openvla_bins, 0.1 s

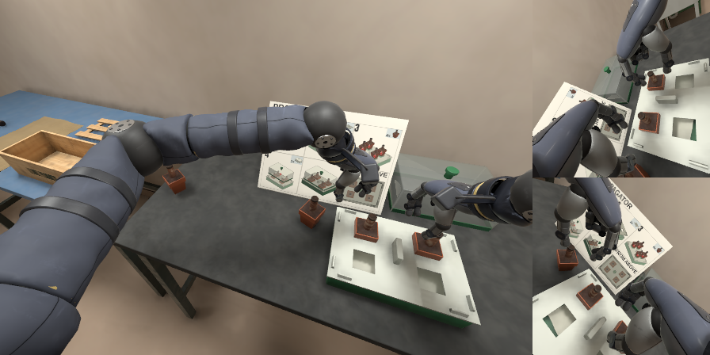R 319 92 470, 0 73 68, 1 -68 73, 40, tips 15 19 124, 24 74 125, 6 75 125, -10 40 66, -21 39 59. L 192 36 517, 0 71 71, -92 27 -27, 40, tips 15 -19 124, 24 -74 126, 7 -75 125, -10 -40 66, -21 -39 60. Base. Head 11 43. Camera 597, 0 -73 -69

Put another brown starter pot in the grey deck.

115 123 138 128 128 128 105 128 128 128 128 128 128 128 128 128 128 128 128 128 128 128 109 127 126 128 122 123 108 128 128 128 128 128 128 128 128 128 128 128 128 128 128 128 128 128 128 128 128
